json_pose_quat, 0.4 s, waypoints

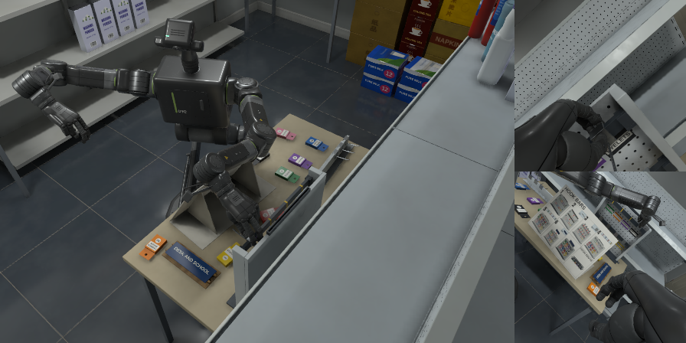R 409 -317 345, 2 8 -100, 27 96 8, 30, tips 15 37 124, 21 83 125, 0 83 126, -9 33 67, -19 34 61. L 726 337 319, 21 29 -93, -57 -74 -36, 10, tips 21 -56 116, 23 -83 127, 3 -80 126, -10 -33 67, -20 -34 60. Base. Camera 1397 464 1279, -69 -10 -71, -15 99 0
{"right": {"position": [0.409, -0.317, 0.345], "rotation": [0.005, 0.139, 0.989, 0.040], "gripper": 0.030, "thumb": [0.015, 0.037, 0.124], "index": [0.021, 0.083, 0.125], "middle": [0.000, 0.083, 0.126], "ring": [-0.009, 0.033, 0.067], "little": [-0.019, 0.034, 0.061]}, "left": {"position": [0.726, 0.337, 0.319], "rotation": [0.176, -0.931, 0.315, -0.052], "gripper": 0.010, "thumb": [0.021, -0.056, 0.116], "index": [0.023, -0.083, 0.127], "middle": [0.003, -0.080, 0.126], "ring": [-0.010, -0.033, 0.067], "little": [-0.020, -0.034, 0.060]}, "base": [0.000, 0.000, 0.000]}

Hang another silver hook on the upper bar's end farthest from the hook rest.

{"right": {"thumb": [0.015, 0.038, 0.124], "index": [0.022, 0.083, 0.125], "ring": [-0.009, 0.032, 0.068], "little": [-0.019, 0.034, 0.060]}, "left": {"position": [0.726, 0.337, 0.318], "rotation": [0.174, -0.931, 0.315, -0.051], "gripper": 0.034, "thumb": [0.014, -0.037, 0.124], "index": [0.023, -0.093, 0.126], "middle": [0.003, -0.089, 0.127], "ring": [-0.010, -0.032, 0.067], "little": [-0.019, -0.035, 0.060]}}
